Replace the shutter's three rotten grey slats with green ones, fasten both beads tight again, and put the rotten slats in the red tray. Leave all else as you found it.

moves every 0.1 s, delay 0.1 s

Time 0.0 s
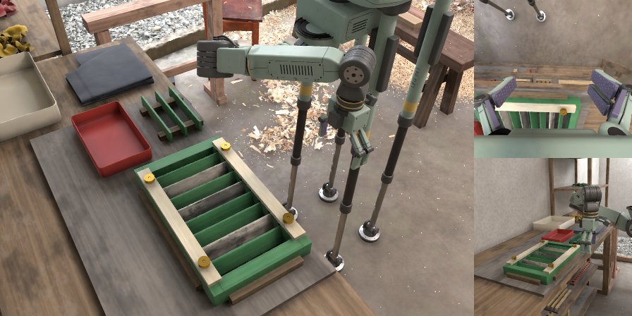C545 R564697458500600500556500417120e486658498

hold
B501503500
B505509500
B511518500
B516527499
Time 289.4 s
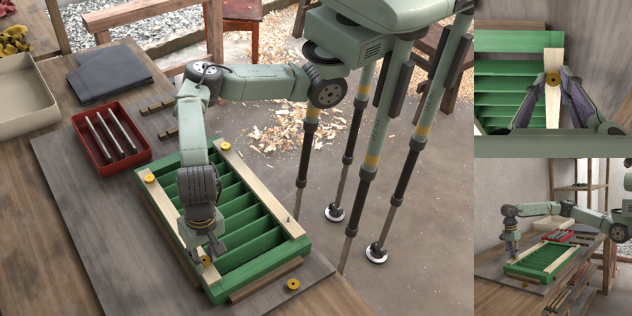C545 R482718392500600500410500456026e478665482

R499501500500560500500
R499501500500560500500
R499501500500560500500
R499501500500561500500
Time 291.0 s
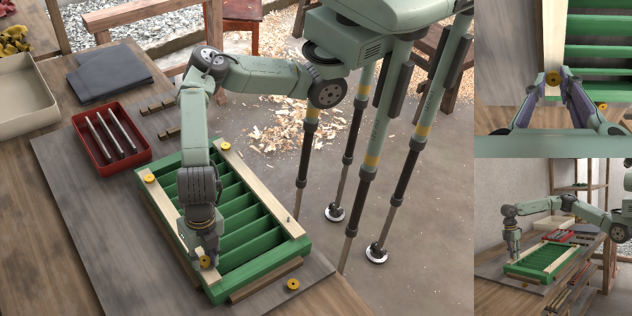C545 R482719392500600500584500554026e481656482

R500501500500475500500
R500501500500453500500
R500500500500443500500
R500500500500441500500
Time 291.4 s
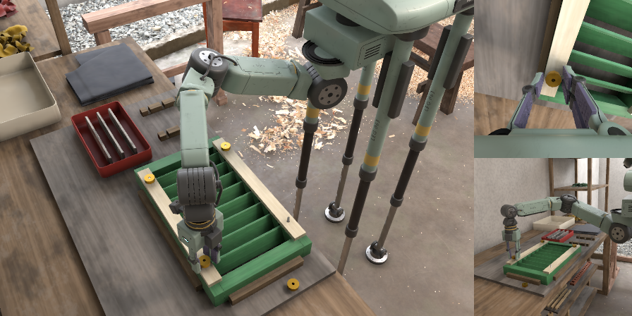C545 R482719392500600500560500580036e480658482

R500500500500441500500
R500500500500441500500
R501500500500440500500
R500500500500440501500
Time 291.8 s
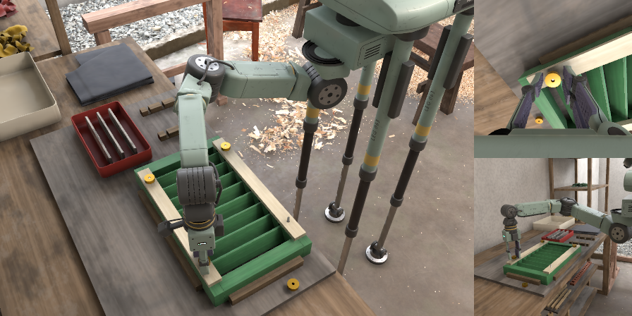C545 R482719392500600500476500597036e479662482

R500500500500441500500
R500500500500441500500
R500500500500440500500
R500500500500440500500
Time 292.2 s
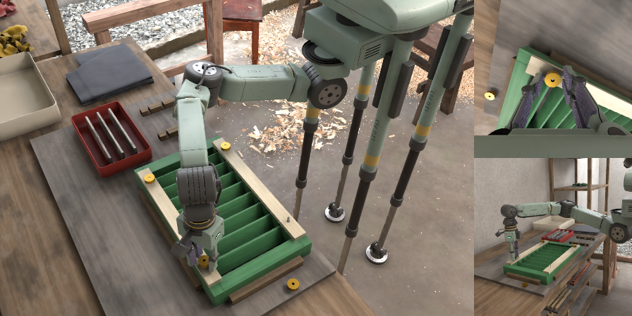C545 R482719392500600500409500542036e478666482

R500499500500439500500
R500500500500440501500
R500500500500441501500
R500500500500441500500
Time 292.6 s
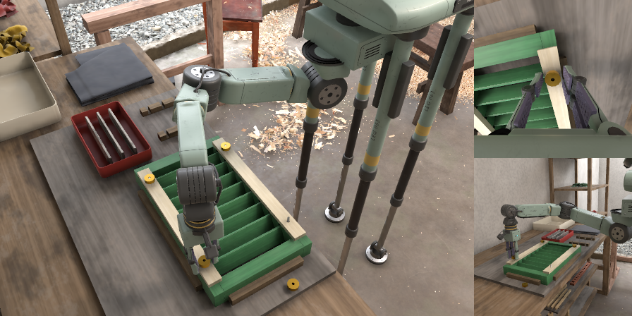C545 R482719392500600499410499455036e477669482

R500500500501441500500
R500500500501441500500
R501500500500440500500
R500500500500440500500
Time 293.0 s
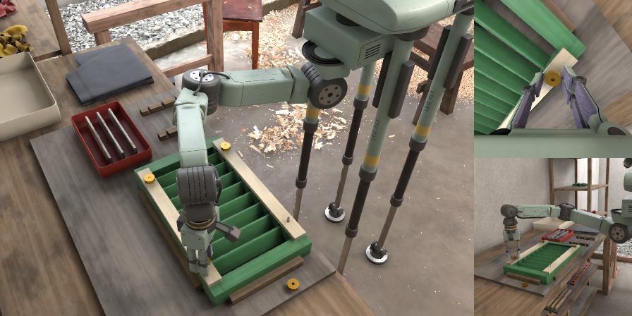C545 R482719392500600500477500403036e477671481

R499500500500441500500
R500500500500441500500
R500500500500441500500
R500500500500443500464
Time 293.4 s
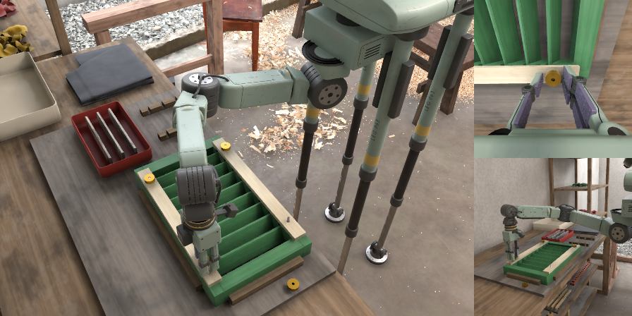C545 R482719392500600500552500414036e477673481

R500500500500461500500
hold
R500500500500518500500e500501498
R500500500500546500500
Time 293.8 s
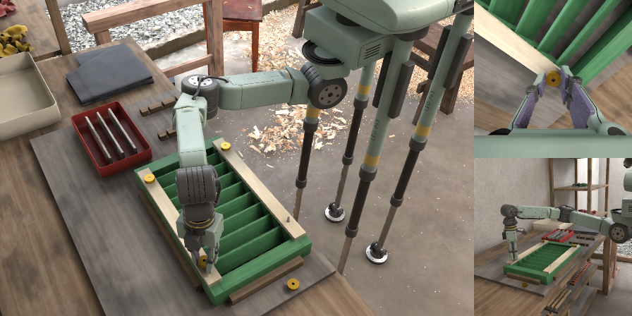C545 R482719392500600500594500467026e477674481

R500500500500559500500
R500500499500560500500
R500500499500560500500
R500500499500561500500
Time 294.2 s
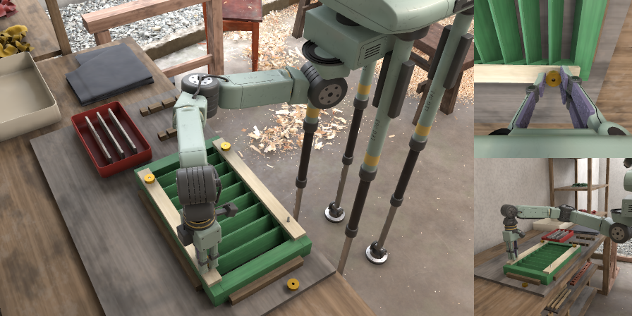C545 R482719392500600500544500410026e477673481

R500500499500562500500
R500500499500562500500
R499500499500560500500e501496500
R499500499500560500500
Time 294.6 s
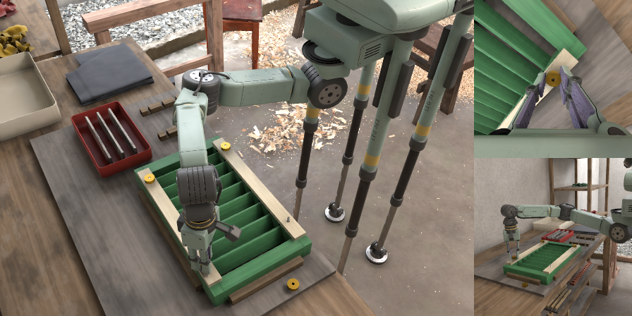C545 R482719392500600500457500410025e477671481

R499500499500561500500
R499500499500561500500
R499500500500560500500
R499500500500560500500
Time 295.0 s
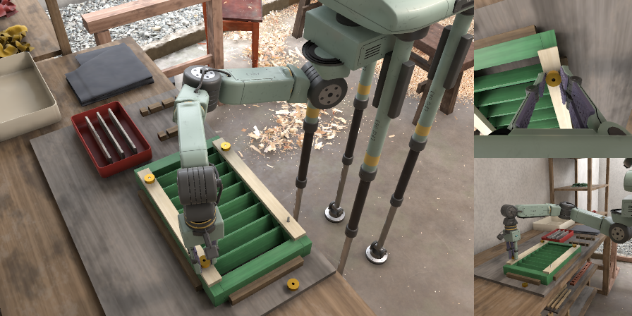C545 R482719392500600500406500467025e477668482

R499500500500560500500e501495500
R499500500500560500500
R499500500500561500500
R499500500500561500500
